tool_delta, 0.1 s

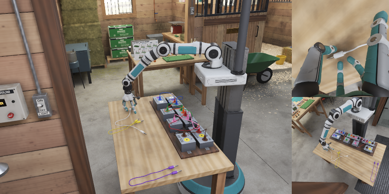R -189 884 1680, 0 100 0, -98 0 -20, 41, tips 0 -29 146, 109 -35 133, 16 23 146, -17 23 146, -106 -35 135. Base. Camera 891, -2 42 91, 100 5 0

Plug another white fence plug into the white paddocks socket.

R500500500500500500501t500500500i504499496m500501500r499501500l497499497 B500500500
